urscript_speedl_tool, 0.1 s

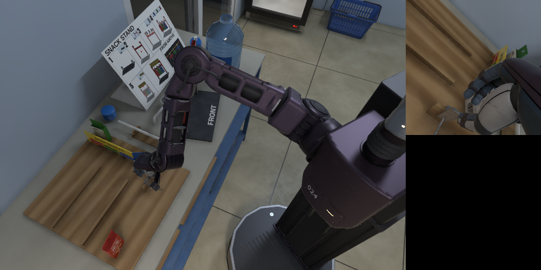R -186 855 432, -4 100 2, -90 -4 44, 18, tips 12 24 104, 20 55 105, 5 55 105, -8 34 56, -18 32 50. Base. Camera 962, 0 82 57, 100 0 0

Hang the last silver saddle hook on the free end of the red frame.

speedl(in_tool([0.001, -0.003, 0.023, 0.00, 0.00, 0.00]), a=5)
rq_move(197)
set_thumb([0.000, 0.000, 0.000])
set_index([0.000, 0.000, 0.000])
set_middle([0.000, 0.000, 0.000])
set_ring([0.000, 0.000, 0.000])
set_little([0.000, 0.000, 0.000])
set_base([0.000, 0.000, 0.00])
